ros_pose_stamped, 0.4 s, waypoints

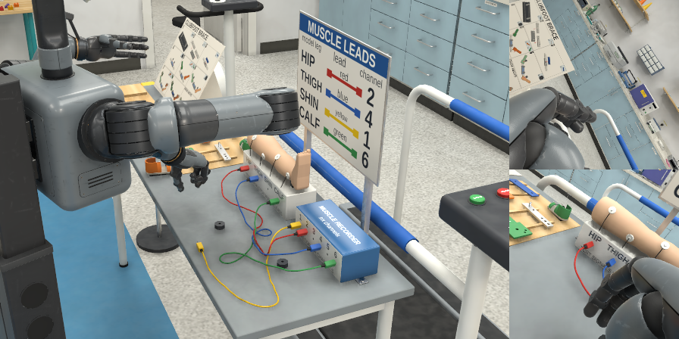R 383 29 97, 7 20 -98, 100 -3 7, 29, tips 17 24 123, 26 69 124, 6 69 124, -13 40 67. L 441 332 390, 60 -80 -2, -78 -59 21, 96, tips 17 13 122, 29 -106 123, 6 -107 125, -18 -107 121. Base. Camera -528 -1258 941, 59 67 -46, 75 -66 0
right_pose: {position: {x: 0.3826, y: 0.0286, z: 0.0974}, orientation: {x: -0.712, y: -0.695, z: -0.094, w: 0.045}}
right_gripper: {position: 0.0288}
right_thumb: {thumb_x: 0.0169, thumb_y: 0.0241, thumb_z: 0.1235}
right_index: {index_x: 0.0256, index_y: 0.0692, index_z: 0.1244}
right_middle: {middle_x: 0.0056, middle_y: 0.0695, middle_z: 0.1245}
right_ring: {ring_x: -0.0131, ring_y: 0.0399, ring_z: 0.0666}
left_pose: {position: {x: 0.4405, y: 0.3317, z: 0.3900}, orientation: {x: 0.669, y: -0.250, z: 0.589, w: 0.380}}
left_gripper: {position: 0.0960}
left_thumb: {thumb_x: 0.0168, thumb_y: 0.0126, thumb_z: 0.1220}
left_index: {index_x: 0.0291, index_y: -0.1060, index_z: 0.1235}
left_middle: {middle_x: 0.0056, middle_y: -0.1069, middle_z: 0.1246}
left_ring: {ring_x: -0.0180, ring_y: -0.1070, ring_z: 0.1210}
base: {forward: 0.0000, left: 0.0000, turn_left: 0.000}

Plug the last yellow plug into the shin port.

right_pose: {position: {x: 0.3828, y: 0.0269, z: 0.0973}, orientation: {x: -0.712, y: -0.695, z: -0.095, w: 0.046}}
right_gripper: {position: 0.0290}
right_thumb: {thumb_x: 0.0170, thumb_y: 0.0243, thumb_z: 0.1234}
right_index: {index_x: 0.0254, index_y: 0.0693, index_z: 0.1244}
right_middle: {middle_x: 0.0056, middle_y: 0.0689, middle_z: 0.1244}
right_ring: {ring_x: -0.0132, ring_y: 0.0399, ring_z: 0.0667}
left_pose: {position: {x: 0.4421, y: 0.3298, z: 0.3897}, orientation: {x: 0.669, y: -0.250, z: 0.588, w: 0.379}}
base: {forward: 0.0000, left: 0.0000, turn_left: -0.174}
